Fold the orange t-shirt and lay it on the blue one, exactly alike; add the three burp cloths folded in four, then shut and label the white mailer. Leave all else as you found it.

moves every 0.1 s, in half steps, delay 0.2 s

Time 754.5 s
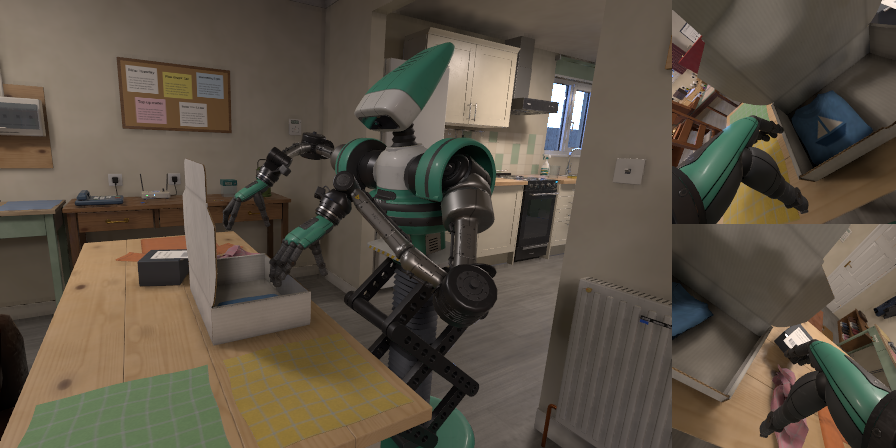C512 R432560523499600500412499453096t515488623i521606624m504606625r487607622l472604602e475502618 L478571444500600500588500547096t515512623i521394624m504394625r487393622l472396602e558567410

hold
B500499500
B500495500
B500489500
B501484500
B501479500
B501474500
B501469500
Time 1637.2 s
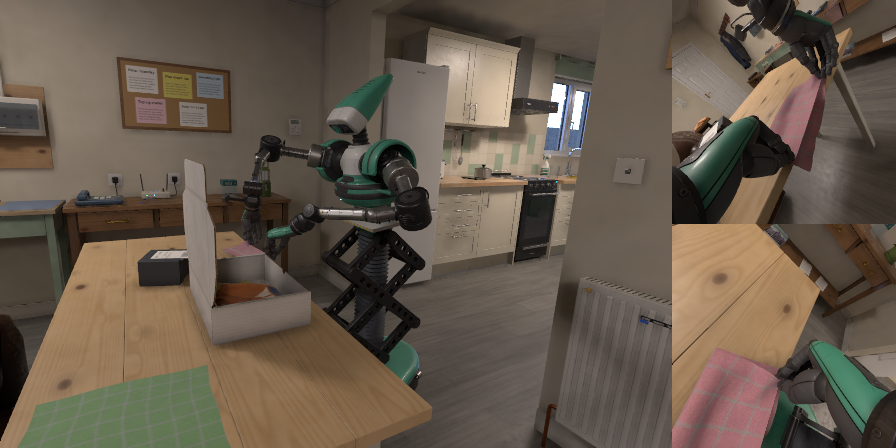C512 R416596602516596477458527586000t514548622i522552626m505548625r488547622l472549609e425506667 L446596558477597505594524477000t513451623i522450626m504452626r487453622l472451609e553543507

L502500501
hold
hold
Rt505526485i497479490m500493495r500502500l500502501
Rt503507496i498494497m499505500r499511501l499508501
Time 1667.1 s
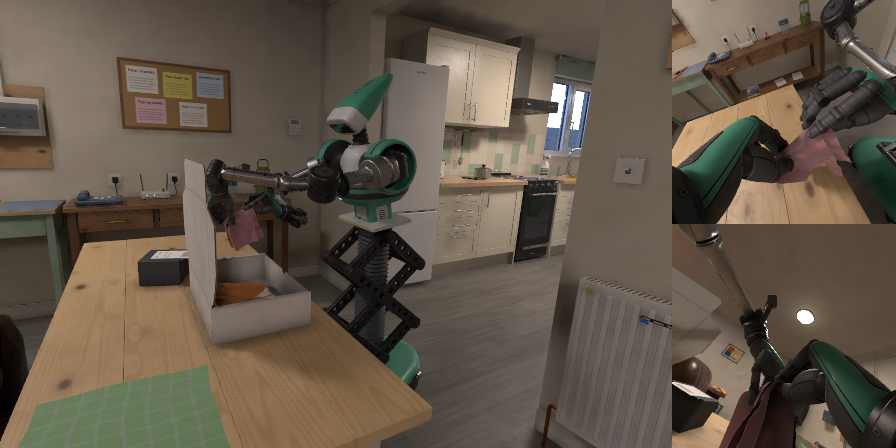C512 R420557574419524446480403487000t514540625i520551626m504550625r487547622l472549609e431548680 L408567566528594520554502416001t515460625i521444626m504444625r487449622l472446610e488530535

Lt500494499i500508499m500506500
Lt500497498m500507499
Lt500492497i500506498m501503498
Lt502475491i499513495m501506496
Lt504461483i498519491m501509494
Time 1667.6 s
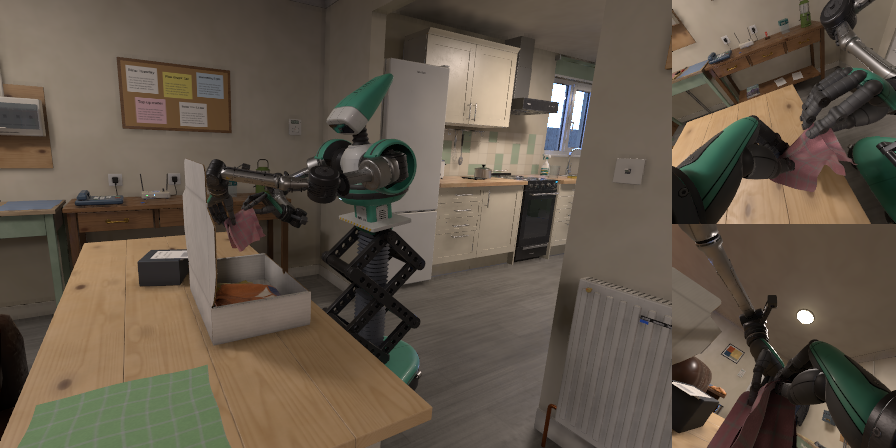C512 R420558574419524446480403487000t514540625i520551626m504550625r487547622l472549609e431548680 L408567566528594520554502416000t515463626i522446627m503449627r487453622l472451609e488530535

Lt505456478i497523489m501512494
hold
hold
Lt504459478m501513493
hold
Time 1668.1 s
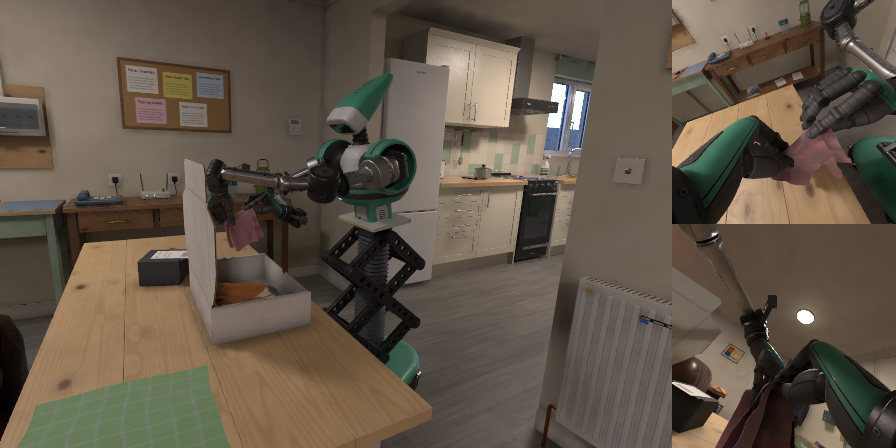C512 R420558574419524446480403487000t514540625i520551626m504550625r487547622l472549609e431548680 L408567566528594520554502416000t516458625i521445627m504447627r487453622l472451609e488530535

hold
hold
hold
hold
hold
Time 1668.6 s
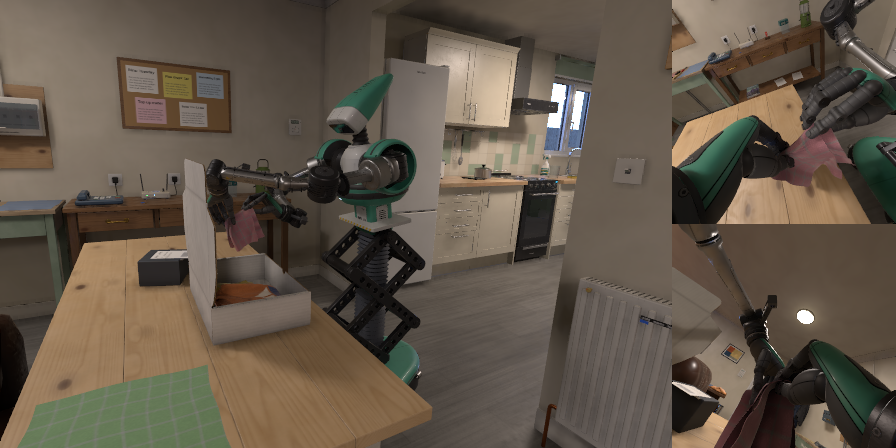C512 R420558574419524446480403487000t514540625i520551626m504550625r487547622l472549609e431548680 L408567566528594520554502416000t517458626i522445627m506447627r487453622l472451609e488530535

hold
hold
hold
hold
hold
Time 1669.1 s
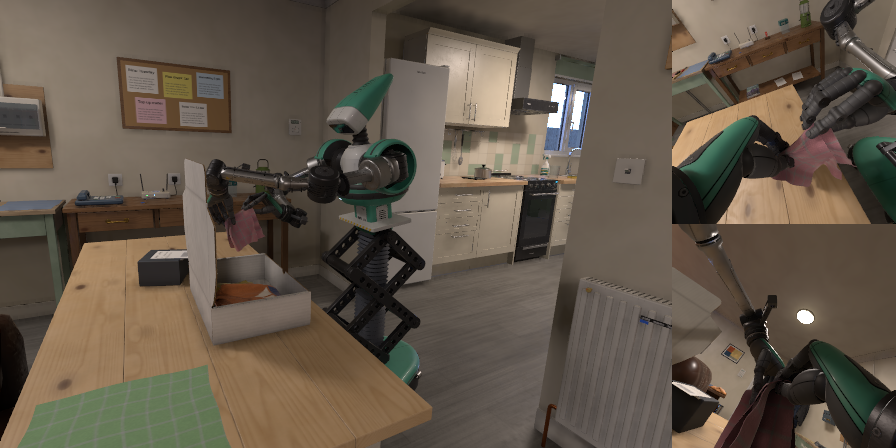C512 R420558574419524446480403487000t514540625i520551626m504550625r487547622l472549609e431548680 L408567566528594520554502416000t517458626i522445627m506447627r487453622l472451609e488530535

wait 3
Rt503521492i500488495
Rt503512495i500495498m500501499r500505500l499505501
Rt502498498i500507500m500509500r500510500l501508500
Rt501491499i499513501m500512500r500514500l500513500
Rt502490499i500515500m500514501l501512500
Rt500490501i500511499r500508500
Rt500496500i500503499m500504500l500505500
Rm501500500
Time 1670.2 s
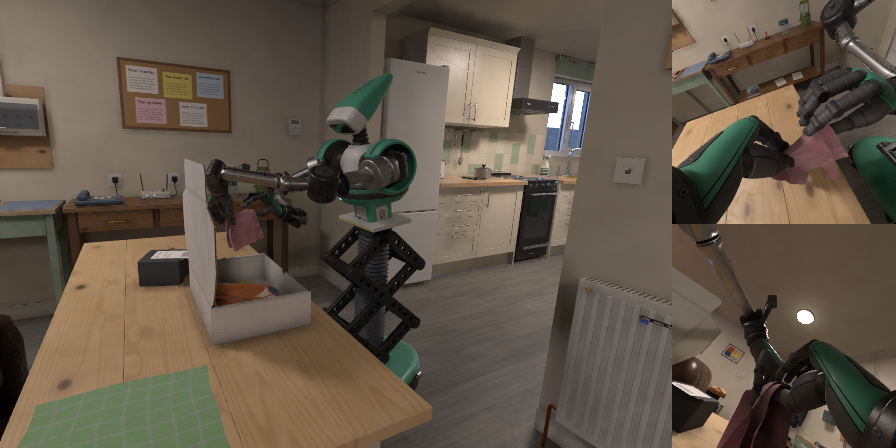C512 R420557574419524446480403487016t515532624i521563626m504563625r487561622l472563610e431548680 L408567566528594520554502416000t517458626i522445627m506447627r487453622l472451609e488530535

Rt500501500m500499500r500501500
Ri500499500
hold
hold
hold
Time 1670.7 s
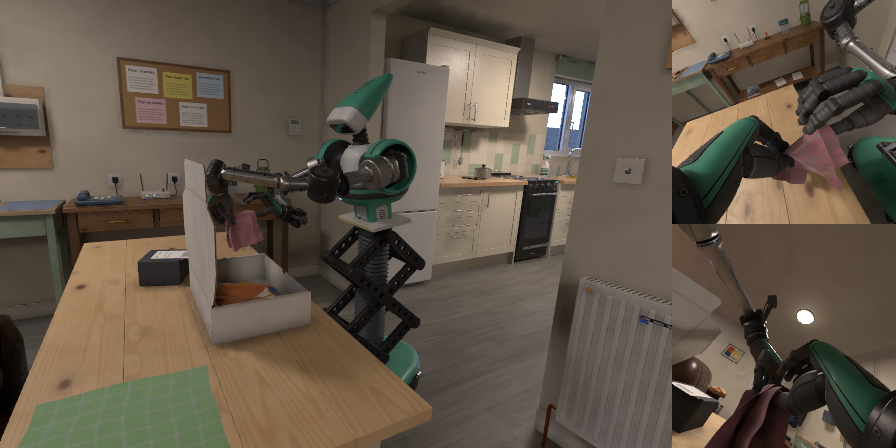C512 R420557574419524446480403487019t515530624i521564625m504564625r487564622l472566609e431548680 L408567566528594520554502416000t517458626i522445627m506447627r487453622l472451609e488530535

R502500501
R505500503
R509500505
R511498509
R516498512
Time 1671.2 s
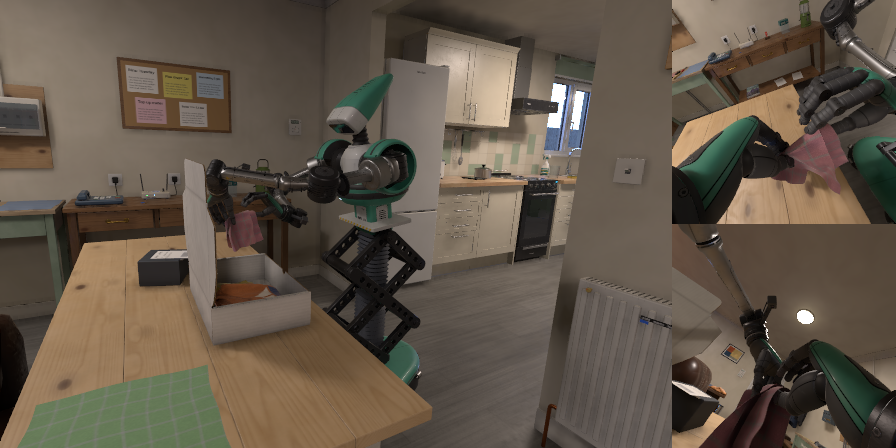C512 R421558575419524446480403487019t515530624i521564625m504564625r487564622l472566609e431548680 L408567566528594520554502416000t517458626i522445627m506447627r487453622l472451609e488530535

R519500514
R521500515
R524500515
R526500516
R523500516e500498504
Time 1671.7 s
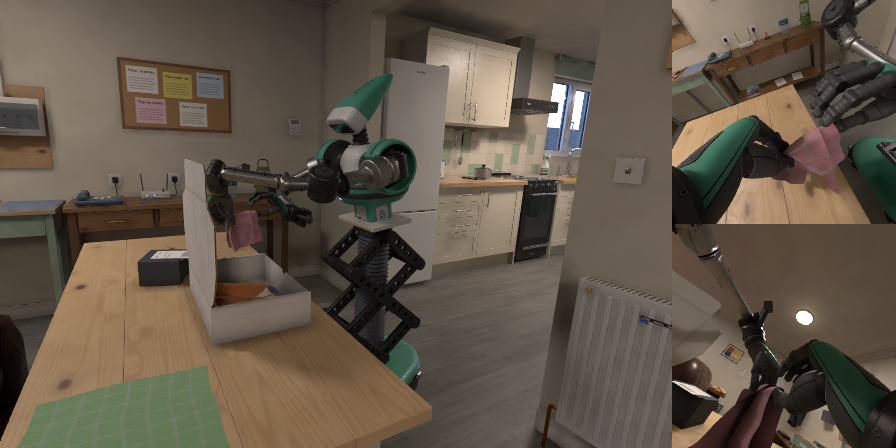C512 R425557578419524446480403487019t515530624i521564625m504564625r487564622l472566609e432550682 L408567566528594520554502416000t517458626i522445627m506447627r487453622l472451609e488530535

Re496496502
R503498502
hold
hold
hold
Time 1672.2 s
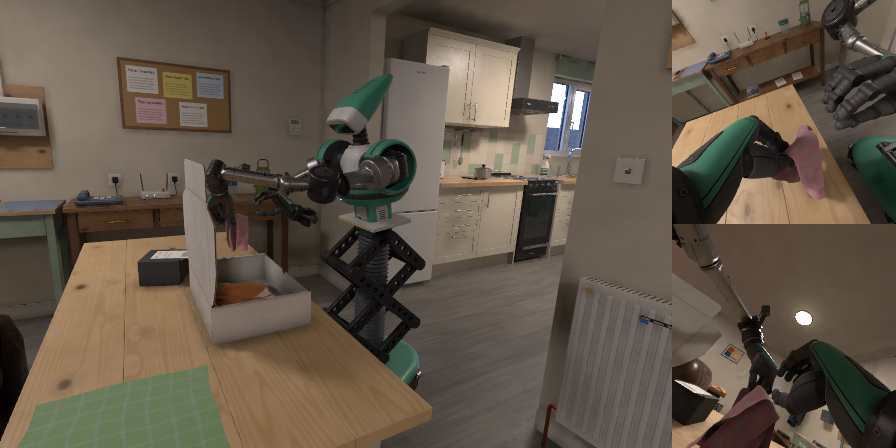C512 R429558581419524446480403487019t515530624i521564625m504564625r487564622l472566609e432550683 L408567566528594520554502416000t517458626i522445627m506447627r487453622l472451609e488530535

hold
hold
hold
hold
hold
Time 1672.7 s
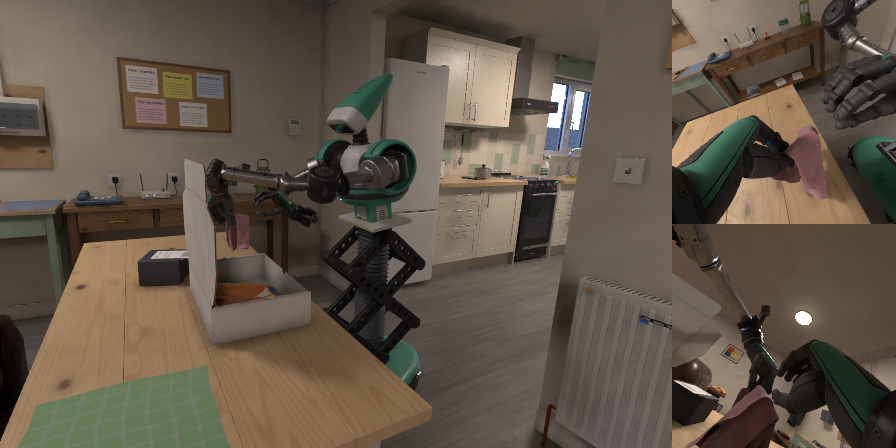C512 R429558581419524446480403487019t515530624i521564625m504564625r487564622l472566609e432550683 L408567566528594520554502416000t517458626i522445627m506447627r487453622l472451609e488530535

hold
hold
hold
hold
hold
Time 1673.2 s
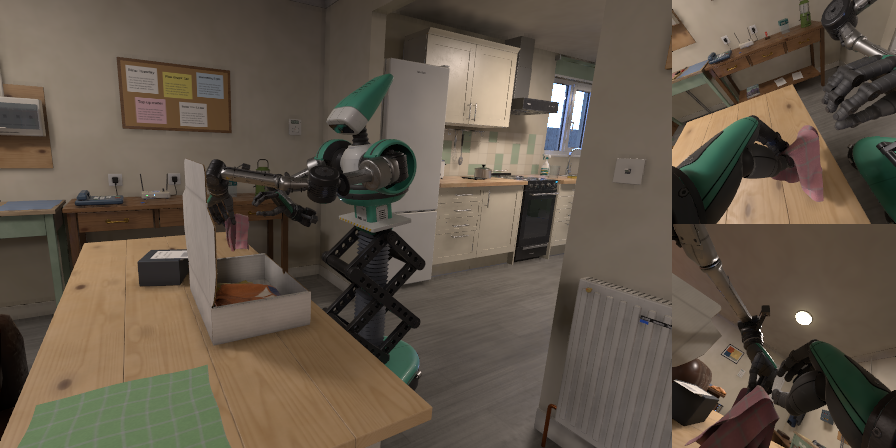C512 R429558581419524446480403487019t515530624i521564625m504564625r487564622l472566609e432550683 L408567566528594520554502416000t517458626i522445627m506447627r487453622l472451609e488530535

hold
hold
hold
hold
hold
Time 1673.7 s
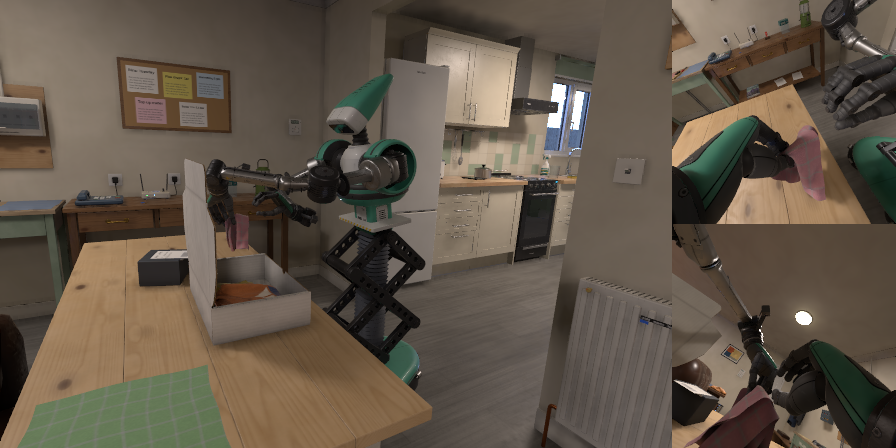C512 R429558581419524446480403487019t515530624i521564625m504564625r487564622l472566609e432550683 L408567566528594520554502416000t517458626i522445627m506447627r487453622l472451609e488530535

hold
hold
hold
hold
hold
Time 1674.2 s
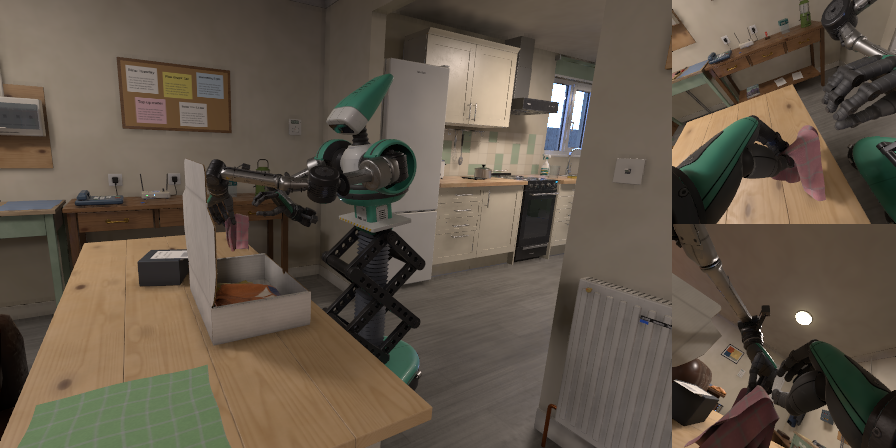C512 R429558581419524446480403487019t515530624i521564625m504564625r487564622l472566609e432550683 L408567566528594520554502416000t517458626i522445627m506447627r487453622l472451609e488530535

R493502515502502497500 L503488499499496502500
R485506528504504493500 L504478498498494503500
R481508535506504494500 L504472498497492505500e517490475
R482508538506506494500 L504472498497492505500e517488475
R480506537505506491500 L507474497496492502500
R481508535505506491500 L508478495496490502500
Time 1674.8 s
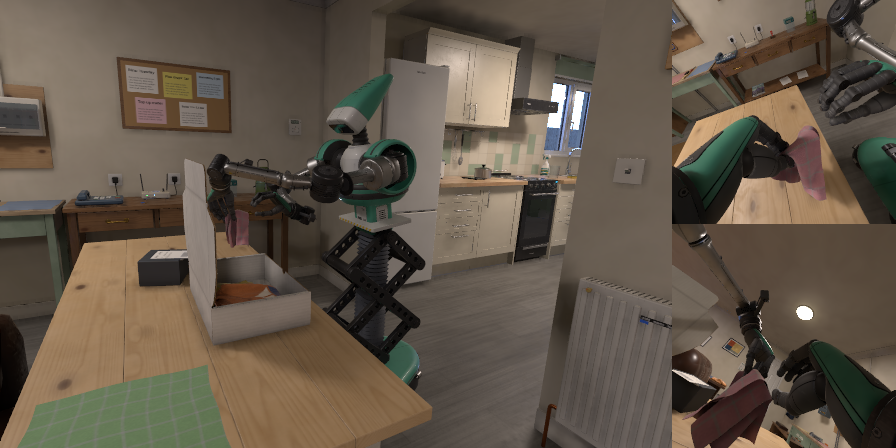C512 R426559587419529449475404484019t515530624i521564625m504564625r487564622l472566609e432549688 L409562565524595519558502419000t517458626i522445627m506447627r487453622l472451609e490529532

R481506535506506490500 L508480495496488502500
R478506536507504488500e503478537 L508482495496484502500
R477504535506504487500e504474540 L509482496496482502500
R475506534506504487500e507476539 L510482495495482501500
R473506533507504488500 L512482496495482501500
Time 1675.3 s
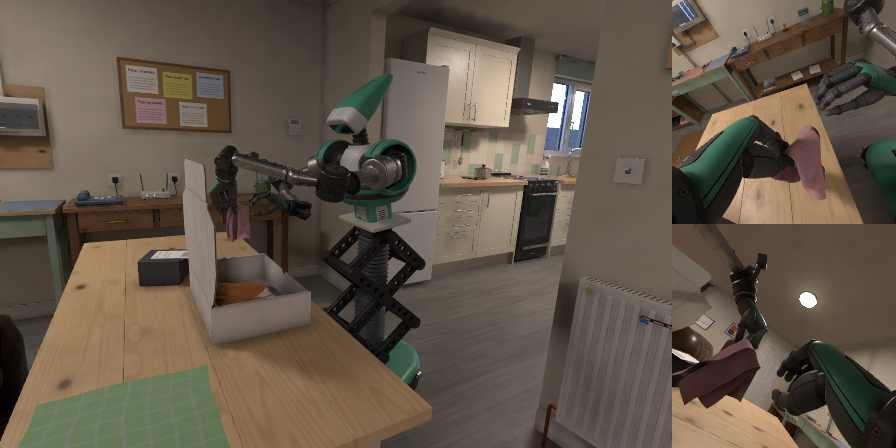C512 R420562597420540455465408480019t515530624i521564625m504564625r487564622l472566609e434545699 L410557564520596518567500426000t517458626i522445627m506447627r487453622l472451609e495528526

R470506533508504486500 L513484494495480501500
R469504532507504485500 L513484494495480501500
R469506532507504485500 L515484495493480500500
R467506531507504485500 L515484495493478500500
R466504529508504484500 L516484493495478501500
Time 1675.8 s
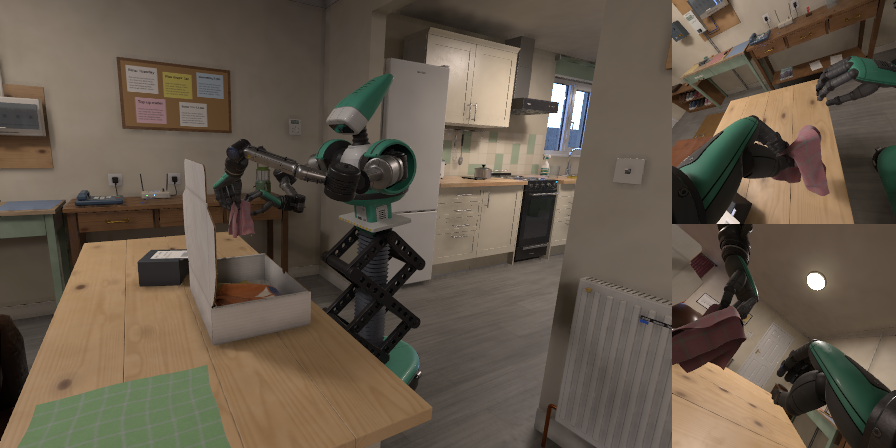C512 R413564606425553460453415476019t515530624i521564625m504564625r487564622l472566609e437538710 L413552562515597516580498440000t517458626i522445627m506447627r487453622l472451609e502526519

R466504529509504485500 L519486493495478501500
R466504529509504485500 L519488493492478502500
R466504529508504484500 L519490493492478502500
R467502527508506484500 L519490493493478500500
R470502526509506485500 L519490493493478500500
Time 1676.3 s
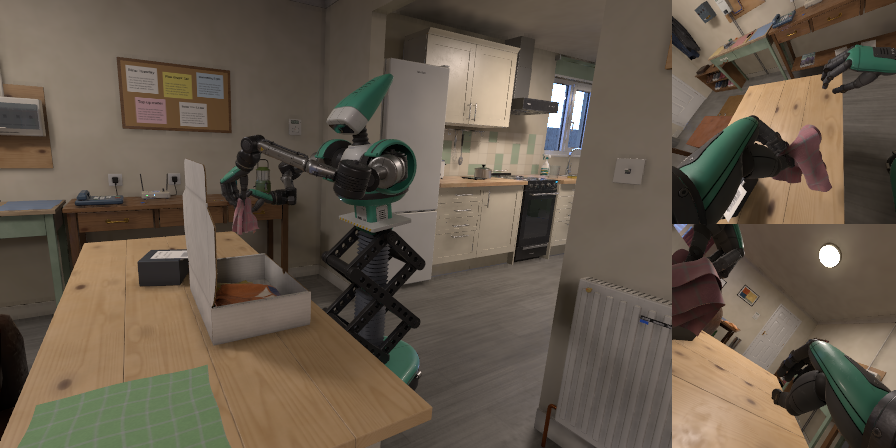C512 R403566615433566467440425472019t515530624i521564625m504564625r487564622l472566609e441532719 L418549560510599512591496458000t517458626i522445627m506447627r487453622l472451609e509523514

R470500526509504485500 L519492493493478500500e522482487
R470500526508502484500 L519494493494476499500
R473498526508502484500 L519492495495476497500
R476500525508502484500 L519494495495478497500
R474500524507500485500 L519496493496478495500
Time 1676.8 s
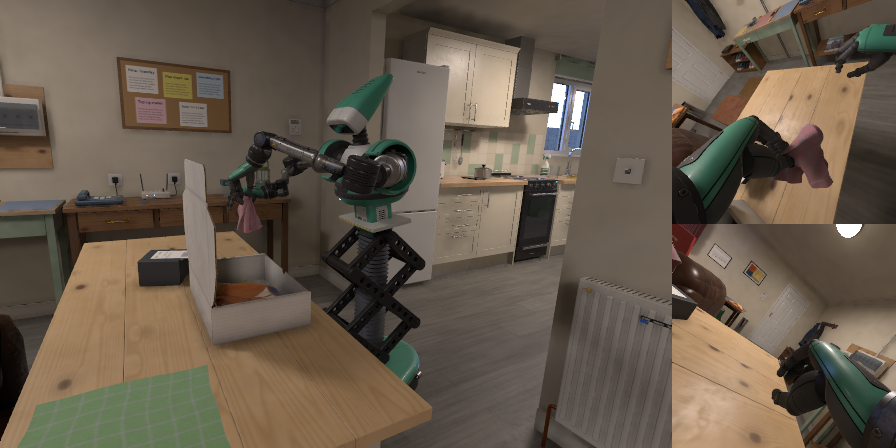C512 R395567622443578475428438469019t515530624i521564625m504564625r487564622l472566609e445527725 L423547558508599509598494479000t517458626i522445627m506447627r487453622l472451609e515520510

R477500523507500485500 L519496493498478496500
R477498523507500485500 L520494494498478496500
R478498522507500485500 L520494494496478495500
R479498520507500485500 L519496493496478495500
R479500520507500485500 L519498493499480495500
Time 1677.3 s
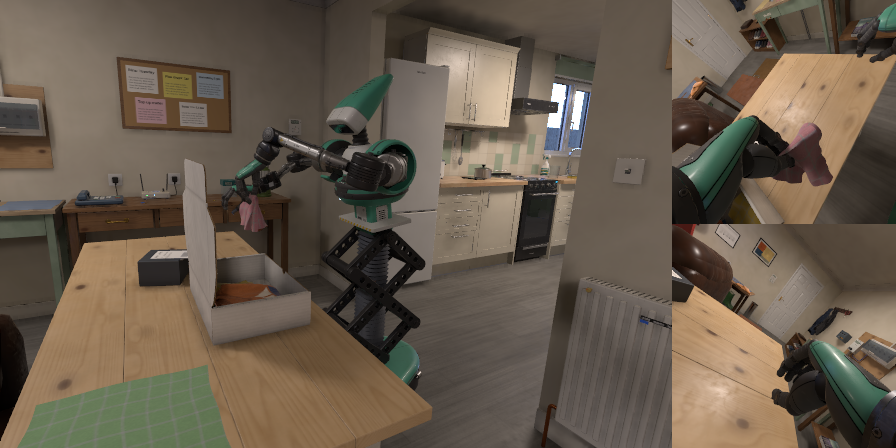C512 R389568629455587481420451466019t515530624i521564625m504564625r487564622l472566609e449523729 L428546556510599507599490501000t518458625i522445627m506447627r487453622l472451609e518517509

R481500519506500487500 L519498495499480495500
R481500519506500487500 L519496495496480495500
R482500517506500487500 L519496495496480495500
R483498516506500487500 L519498495498482496500
R485498514505500489500 L518498494498484496500
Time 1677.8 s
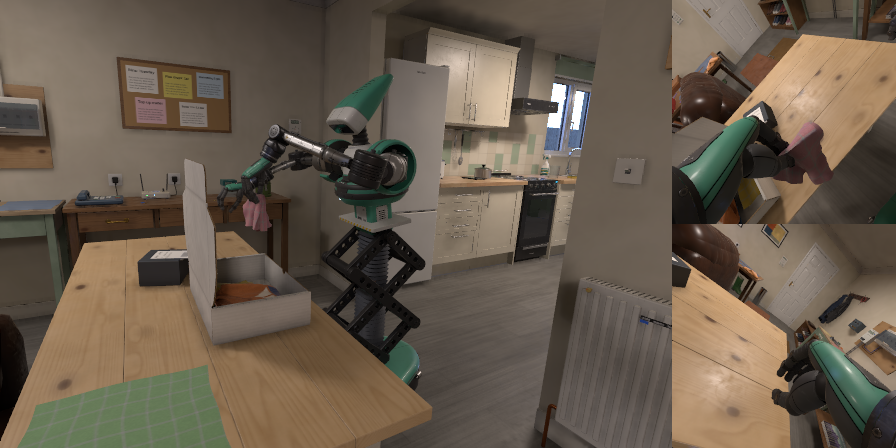C512 R384568634467593486414464463019t515530624i521564625m504564625r487564622l472566609e450521731 L433545554513599507597486521000t518457625i522444627m506447627r487453622l472451609e519516508

R487498511506500490500 L518498494498484496500
R488500512506500490500 L516498496498484496500
R488500512505500489500 L515498495498484496500
R489498510503500490500 L514498497498486496500
R489498510503500490500 L515498498498486496500e507492497
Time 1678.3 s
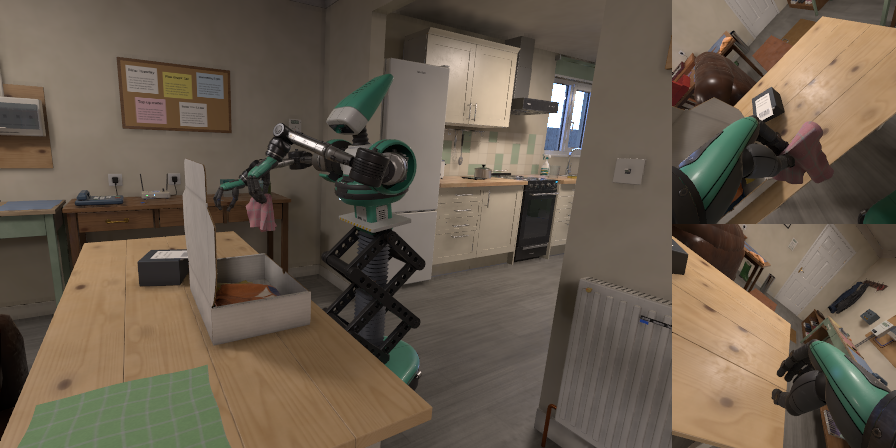C512 R381568638478597491411476462019t515530624i521564625m504564625r487564622l472566609e450520730 L438545553515599507592484536000t518457625i522444627m506447627r487453622l472451609e520514508

R491498506504500493500 L514498497498488499500e505490499
R495498504502500497500 L508500498498494499500
hold
hold
L500498500
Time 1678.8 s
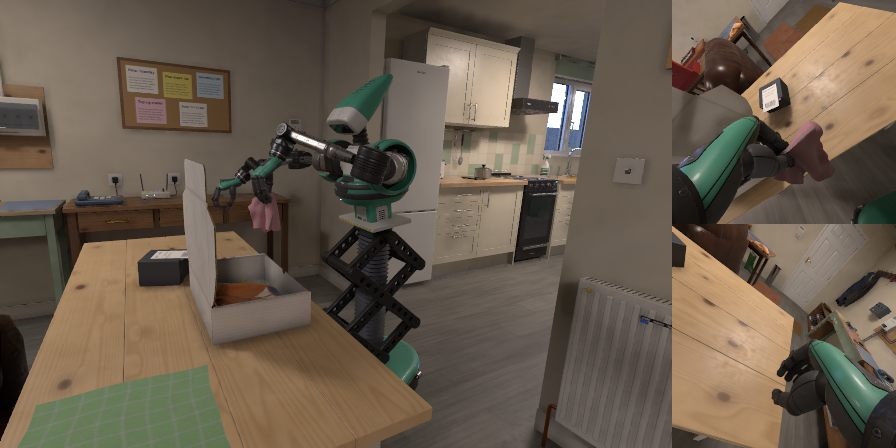C512 R379568640484598493410483461019t515530624i521564625m504564625r487564622l472566609e449520729 L441545552516598507588483545000t518457625i522444627m506447627r487453622l472451609e521513508

hold
hold
hold
hold
hold
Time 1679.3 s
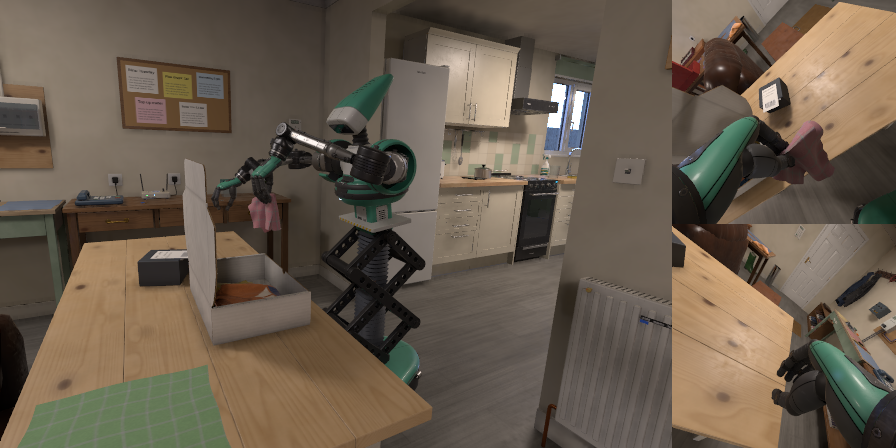C512 R379568640484598493410483461019t515530624i521564625m504564625r487564622l472566609e449520729 L441544552516598507588483545000t518457625i522444627m506447627r487453622l472451609e521513508

hold
hold
B500502500
B500510501
B500522501
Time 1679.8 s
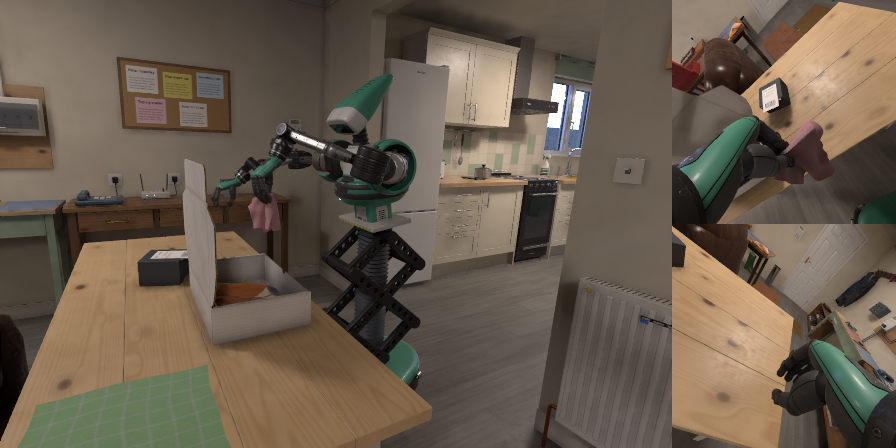C512 R379568640484598493410483461019t515530624i521564625m504564625r487564622l472566609e449520729 L441544552516598507588483545000t518457625i522444627m506447627r487453622l472451609e521513508

L504500493502498501500 B500535501
B499545502
L505500491502500501500 B499552503
B499556503
B500557502
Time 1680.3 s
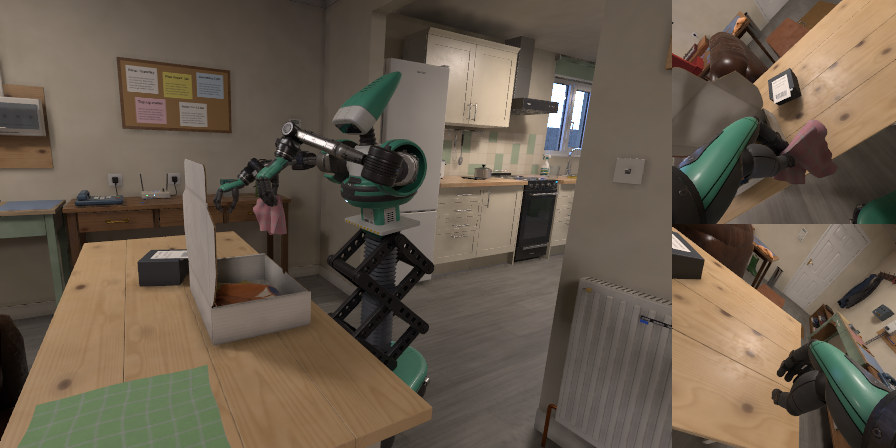C512 R387568624484598493410483461019t515530624i521564625m504564625r487564622l472566609e455520717 L449544536516598507587483546000t518457625i522444627m506447627r487453622l472451609e528513495

B500555502
B499551502
B499544502
B500535502
B500524502
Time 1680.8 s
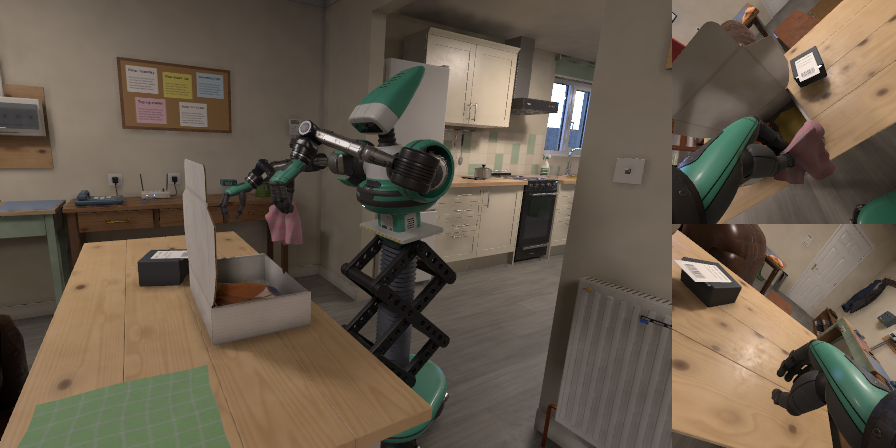C512 R401568596484598493410483460019t515530624i521564625m504564625r487564622l472566609e468520689 L464545509516598508587483546000t518457625i522444627m506447627r487453622l472451609e543513469

B500511501
hold
hold
hold
hold
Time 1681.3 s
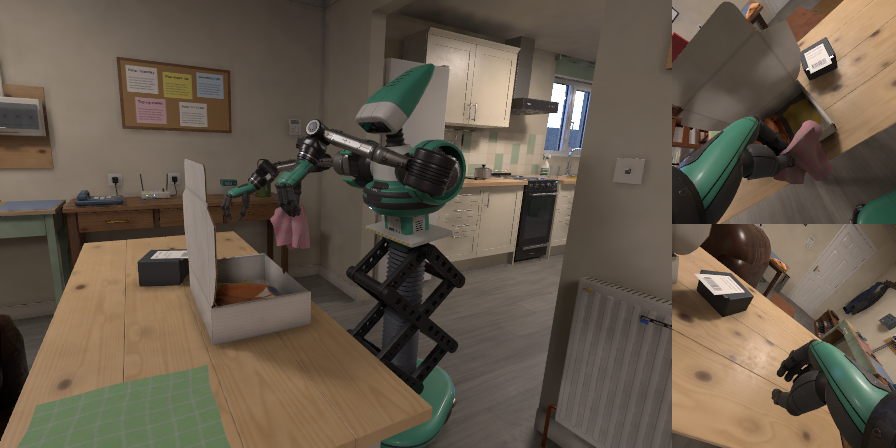C512 R405568588484598493410483459019t515530624i521564625m504564625r487564622l472566609e473520679 L468544501515598508587483547000t518457625i522444627m506447627r487453622l472451609e549513459

hold
hold
hold
hold
hold
